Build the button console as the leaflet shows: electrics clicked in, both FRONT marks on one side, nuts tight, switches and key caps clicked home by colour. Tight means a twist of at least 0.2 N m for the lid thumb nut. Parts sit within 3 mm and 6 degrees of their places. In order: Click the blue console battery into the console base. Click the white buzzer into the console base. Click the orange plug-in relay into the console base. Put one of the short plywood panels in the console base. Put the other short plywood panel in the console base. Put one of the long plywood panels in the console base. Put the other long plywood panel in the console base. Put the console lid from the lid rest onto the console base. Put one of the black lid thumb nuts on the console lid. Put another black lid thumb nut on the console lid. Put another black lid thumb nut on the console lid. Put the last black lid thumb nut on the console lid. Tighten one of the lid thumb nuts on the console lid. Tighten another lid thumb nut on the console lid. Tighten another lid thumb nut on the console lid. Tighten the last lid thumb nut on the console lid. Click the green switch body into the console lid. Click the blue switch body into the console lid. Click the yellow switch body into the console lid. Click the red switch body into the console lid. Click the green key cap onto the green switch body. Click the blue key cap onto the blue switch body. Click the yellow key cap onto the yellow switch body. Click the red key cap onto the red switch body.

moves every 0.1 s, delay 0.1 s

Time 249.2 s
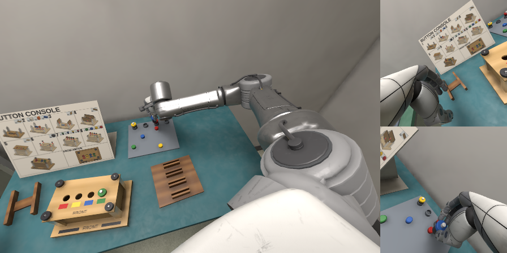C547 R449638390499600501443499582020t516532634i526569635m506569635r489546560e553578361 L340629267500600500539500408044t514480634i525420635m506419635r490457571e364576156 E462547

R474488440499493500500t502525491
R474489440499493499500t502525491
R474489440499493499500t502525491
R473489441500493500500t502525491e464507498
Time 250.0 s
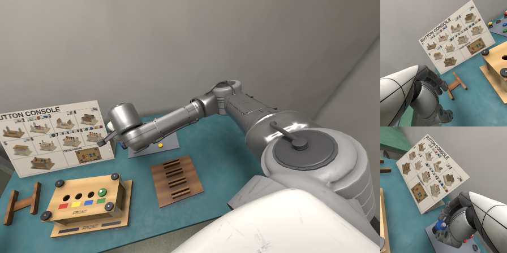C547 R428629344499600500429499570020t516532634i526569635m506569635r489546560e530583360 L340629267500600500539500408044t514480634i525420635m506419635r490457571e364576156 E462547

R474491441500494500500t501525491e452507486
R474494442499494500500t501525491e451507482
R476500443499495499500t501525491e453509478
R479508450500496500500t501525491e460511477
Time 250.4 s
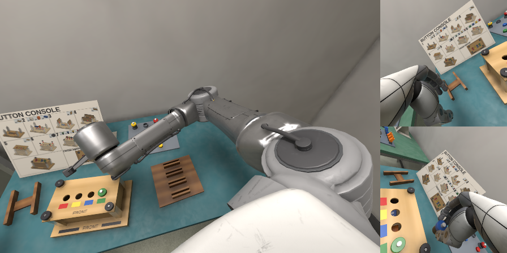C547 R417626320499600500423499564020t516532634i526569635m506569635r489546560e510586354 L341629267500600500539500408044t514480634i525420635m506419635r490457571e364576156 E462547

R483515459500497500500t501525491e469513478
R490520474499498500500t501525491e483513484
R496519487499498501500t501525491
R500513496t501525491
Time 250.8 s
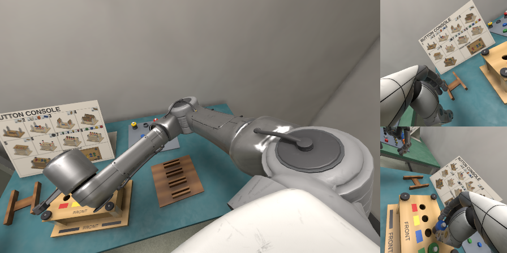C547 R409633302501600500420500560020t516532634i526569635m506569635r489546560e497592345 L341629267500600500539500408044t514480634i525420635m506419635r490457571e365576156 E462547

Rt501525491
Rt501525491
Rt501525491
Rt501525491
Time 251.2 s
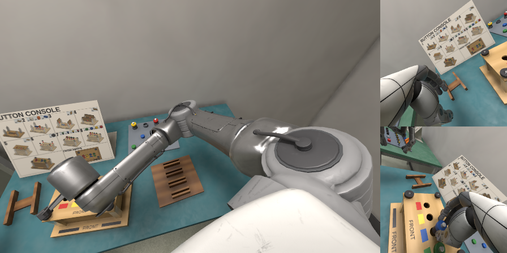C547 R408635302500600500420500560020t516532634i526569635m506569635r489546560e497593345 L341629267500600500539500408044t514480634i525420635m506419635r490457571e364576156 E462547

Rt501525491
Rt501524491
R503499501t501524491
Rt501524491
Rt501525491
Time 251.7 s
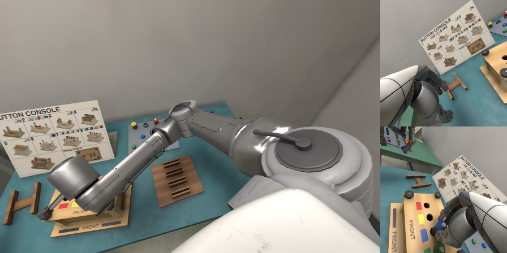C547 R409635302500600499420500560020t516532634i526569635m506569635r489546560e498593345 L341629267500600500539500408044t514480634i525420635m506419635r490457571e365576156 E462547

Rt501524491
Rt500524491
R501500499501500500500t500524491
R501502499t500524492
R501504499t500524492
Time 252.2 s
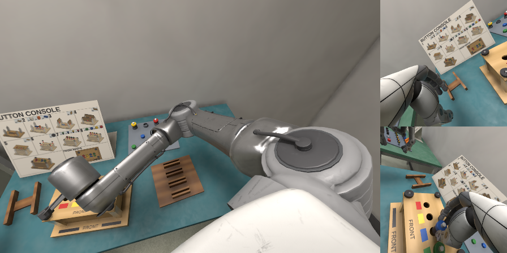C547 R409636302500600500420500560020t516532634i526569635m506569635r489546560e497593345 L341629267500600500539500408044t514480634i525420635m506419635r490457571e364576156 E462547

R502505500t500524492
R502504500t500525491m500488495
R501504500t500525491
R501504499t500525491
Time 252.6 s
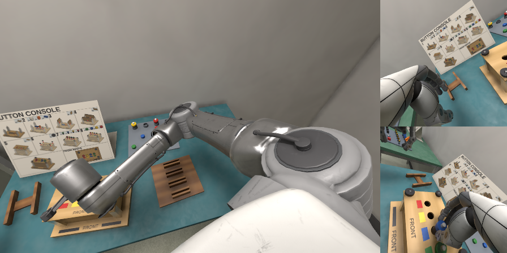C547 R409638302500600500420500560021t516532634i526569635m507569635r489546560e498594344 L341629267500600500539500408044t514480634i525420635m506419635r490457571e364576156 E462547

R502505499t500525491
R502505500t500525491
R501504500t500525491
R501504500t500525491
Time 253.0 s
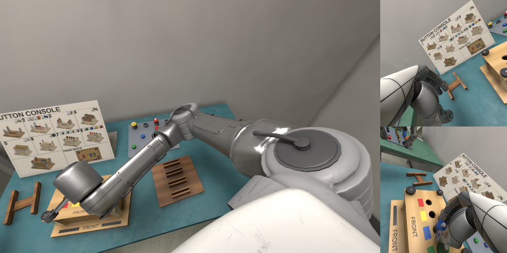C547 R409640302500600500420500560021t516532634i526569635m507569635r489546560e498596344 L341629267500600500539500408044t514480634i525420635m506419635r490457571e365576156 E462547

R502504500t500525492
R502504500t500525492
R501504500t500525492
R501504500t500525491
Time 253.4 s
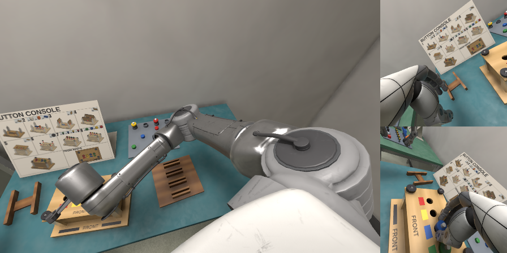C547 R409642302500600500420500560021t516532634i526569635m507569635r489546560e499596343 L341629267500600500539500408044t514480634i525420635m506419635r490457571e365576156 E462547

R502503500t500525491
Rt500525491
Rt500525491
Rt500525491
Rt500521493i498490497m499489496
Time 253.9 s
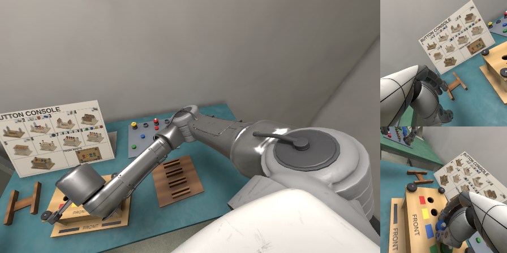C547 R409644302500600500420500560021t516532634i526569635m507569635r489546560e499597343 L341629267500600500539500408044t514480634i525420635m506419635r490457571e365576156 E462547

Rt500509498i499496499m500495499
R501498500t500499500i500501500m501500500
Rm501500500
Ri500501500m500501500
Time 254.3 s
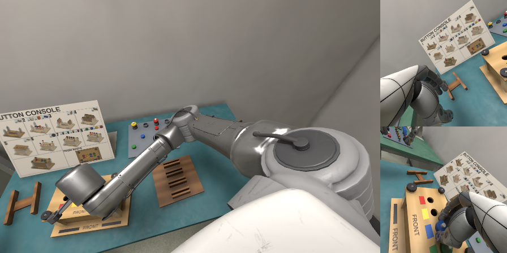C547 R409643302500600500420500560024t515530634i526570635m507570636r489546560e499597343 L341629267500600500539500408044t514480634i525420635m506419635r490457571e365576156 E462547

Rt500500499i500501500
R502498499t500499500i500502500m499502499
R502492499t499494500i500506500m500506499r500499502
R501485500t499491500i500509500m500510499r500499506e494490503
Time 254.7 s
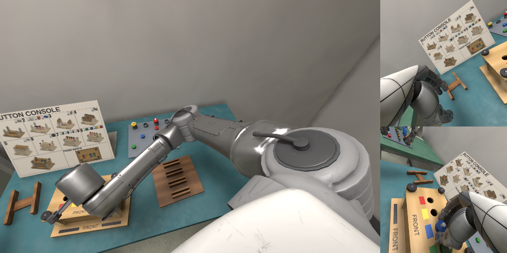C547 R409643302500600500420500560027t515529634i526572635m507572635r489546560e499597343 L341629267500600500539500408044t514480634i525420635m506419635r490457571e365576156 E462547

R496484504m500508500r500498508
R490487508r500498507
R486494511t500499500r500499505
R485498511
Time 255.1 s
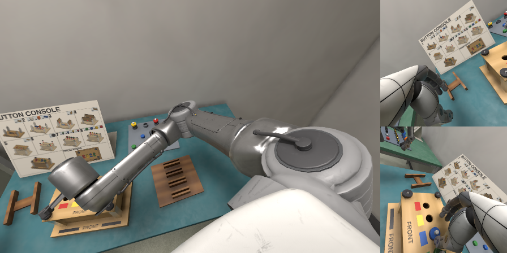C547 R406637304500600500420500560043t514521634i526580635m507581635r489544569e497593344 L341629267500600500539500408044t514480634i525420635m506419635r490457571e364576156 E462547

R491502508r500500502
R498504503
R501505500
R502504500500501500500
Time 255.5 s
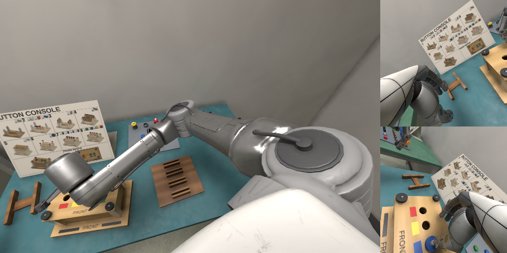C547 R402639307500600500420500560044t514521634i526580635m507581635r489544571e495593344 L341629267500600500539500408044t514480634i525420635m506419635r490457571e365576156 E462547

R502504500
R501504500
hold
R502504500
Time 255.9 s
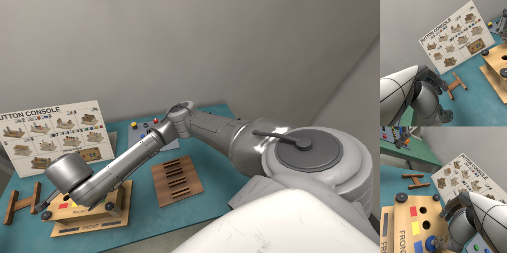C547 R402639307501600500420501560044t514521634i526580635m507581635r489544571e495593344 L340629267500600500539500408044t514480634i525420635m506419635r490457571e364576156 E462547

Rt500500501
hold
Rt500498501i500502500m500502500
R502497500t499494500i500505500m500505500
R502488502t499491500i500506500m500506500e498491504
R503479513501501501500
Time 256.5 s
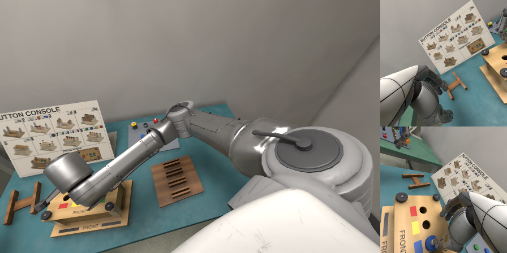C547 R402638307501600500420501560050t513518634i526584635m507584635r489544571e495593344 L341629267500600500539500408044t514480634i525420635m506419635r490457571e364576156 E462547

R506475527501502501500t500498500
R509479542500504500500
R510485554500505500500
R510491561500506500500
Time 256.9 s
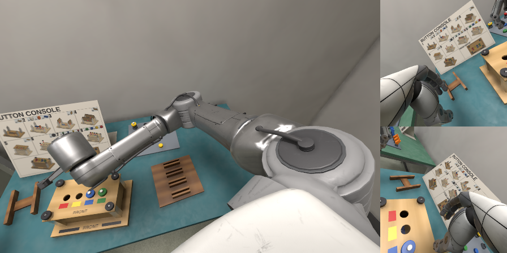C547 R404630320500600500423500563057t513514634i526587635m507587635r489544571e499587349 L341629267500600500539500408044t514480634i525420635m506419635r490457571e364576156 E462547

R511495563500506500500e526487517
R511497563500507500500e524487515
R511498563500508501500e521488512
R511498562501508501500
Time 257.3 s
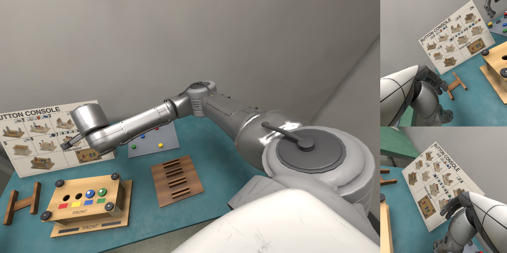C547 R408628349501600500430501571056t513514634i526587635m507587635r489544571e513580357 L341629267500600500539500408044t514480634i525420635m506419635r490457571e364576156 E462547

R511499562501508501500
R512500562501508500500
R511501563500508500500
R511504562500508501500
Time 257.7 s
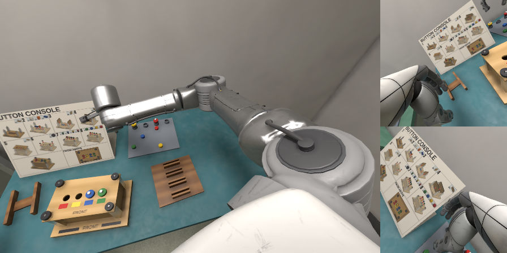C547 R412628376501600500439501579056t513514634i526587635m507587635r489544571e518577360 L341629267500600500539500408044t514480634i525420635m506419635r490457571e364576156 E462547

R510508561501508501500e501496501
R510517558501507501500
R510526554501506501500
R508534542501505501500
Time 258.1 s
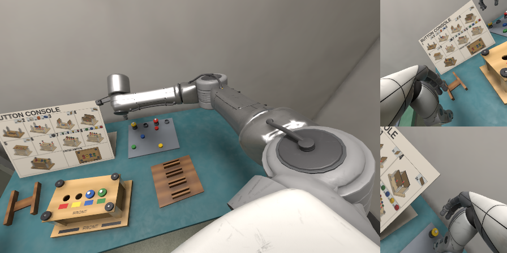C547 R416636401500600499447501585057t513514634i526587635m507587635r489544571e518578360 L341629267500600500539500408044t514480634i525420635m506419635r490457571e364576156 E462547

R506538528501505500500
R504535514
R502528505502502501500
R501516500
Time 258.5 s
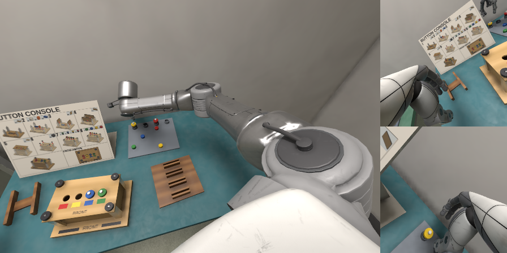C547 R418648409501600499451501587057t513514634i526587635m507587635r489544571e514583357 L341629267500600500539500408044t514480634i525420635m506419635r490457571e365576155 E462547

R501506498
hold
R501500499
Rt500502500i500499500m500499500
